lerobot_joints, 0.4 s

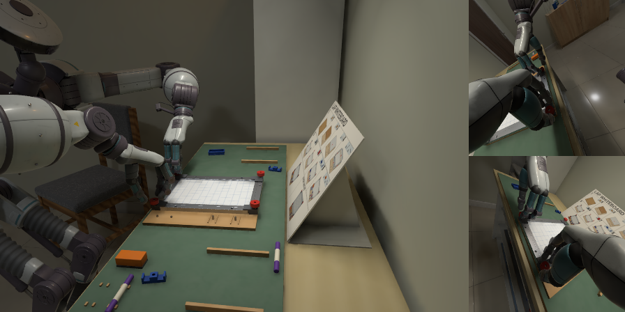R joints 144 64 -114 139 63 -47 42, 563 -126 847, 3 1 -100, 73 68 3, 26, tips 22 34 153, 33 81 154, 9 81 155. L joints 129 59 -97 127 103 -49 -22, 567 82 848, 0 -3 -100, -10 99 -3, 26, tips 21 -35 154, 34 -81 155, 9 -81 154. Torso joints 282. Base. Camera 933 -871 1242, -16 93 -34, 99 16 -4
{"right_j1.pos": 144.5, "right_j2.pos": 64.3, "right_j3.pos": -114.3, "right_j4.pos": 139.2, "right_j5.pos": 63.4, "right_j6.pos": -47.4, "right_j7.pos": 42.2, "right_grip.pos": 22, "right_thumb_x.pos": 21.6, "right_thumb_y.pos": 34.5, "right_thumb_z.pos": 153.4, "right_index_x.pos": 33.4, "right_index_y.pos": 80.6, "right_index_z.pos": 154.5, "right_middle_x.pos": 8.6, "right_middle_y.pos": 80.9, "right_middle_z.pos": 154.6, "left_j1.pos": 129.4, "left_j2.pos": 58.5, "left_j3.pos": -97.0, "left_j4.pos": 126.5, "left_j5.pos": 102.5, "left_j6.pos": -48.8, "left_j7.pos": -21.6, "left_grip.pos": 22, "left_thumb_x.pos": 20.9, "left_thumb_y.pos": -34.8, "left_thumb_z.pos": 153.7, "left_index_x.pos": 33.7, "left_index_y.pos": -81.2, "left_index_z.pos": 154.9, "left_middle_x.pos": 8.6, "left_middle_y.pos": -81.0, "left_middle_z.pos": 154.5, "t1.pos": 281.8, "forward.pos": 0.0, "left.pos": 0.0, "turn_left.pos": 0.0}

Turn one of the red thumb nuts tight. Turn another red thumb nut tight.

{"right_j1.pos": 146.1, "right_j2.pos": 63.9, "right_j3.pos": -116.1, "right_j4.pos": 130.9, "right_j5.pos": 97.1, "right_j6.pos": -39.5, "right_j7.pos": -8.9, "right_grip.pos": 22, "right_thumb_x.pos": 21.7, "right_thumb_y.pos": 34.6, "right_thumb_z.pos": 153.4, "right_index_x.pos": 34.1, "right_index_y.pos": 80.9, "right_index_z.pos": 155.2, "right_middle_x.pos": 8.6, "right_middle_y.pos": 81.4, "right_middle_z.pos": 154.7, "left_j1.pos": 128.6, "left_j2.pos": 60.9, "left_j3.pos": -96.2, "left_j4.pos": 135.3, "left_j5.pos": 73.4, "left_j6.pos": -49.2, "left_j7.pos": 23.6, "left_grip.pos": 22, "left_thumb_x.pos": 21.1, "left_thumb_y.pos": -34.5, "left_thumb_z.pos": 153.0, "left_index_x.pos": 34.0, "left_index_y.pos": -81.2, "left_index_z.pos": 154.9, "left_middle_x.pos": 8.6, "left_middle_y.pos": -80.9, "left_middle_z.pos": 154.5, "t1.pos": 280.2, "forward.pos": 0.1, "left.pos": 0.0, "turn_left.pos": 0.0}
